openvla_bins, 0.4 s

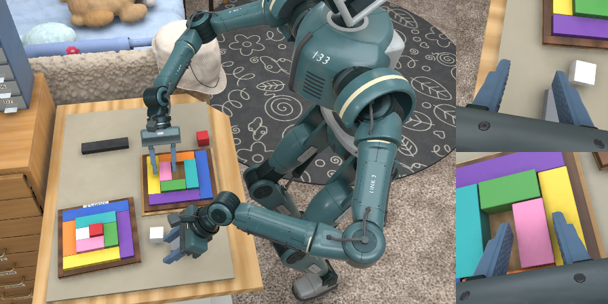R -185 49 1436, 9 99 13, -99 11 -10, 45. L -144 236 1200, -65 54 54, -7 -75 66, 48. Base. Camera 1163, 0 -66 -75

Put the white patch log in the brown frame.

127 103 116 130 135 136 111 122 119 136 128 128 128 111 128 128 128
